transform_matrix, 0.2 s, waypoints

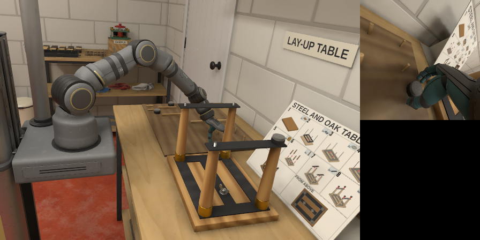R 612 93 29, 2 -2 -100, 70 -71 3, 47, tips 12 9 104, 20 69 105, 5 69 105. Base. Camera 119 -835 571, 30 87 -40, 95 -29 9
matrix: 0.709 0.705 0.021 0.612 0.705 -0.709 -0.022 0.093 -0.001 0.031 -1.000 0.029; gripper: 0.047; thumb: 0.012 0.009 0.104; index: 0.020 0.069 0.105; middle: 0.005 0.069 0.105
base: 0.000 0.000 0.000

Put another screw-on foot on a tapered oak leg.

matrix: 0.709 0.705 0.022 0.612 0.706 -0.708 -0.022 0.093 0.000 0.031 -1.000 0.026
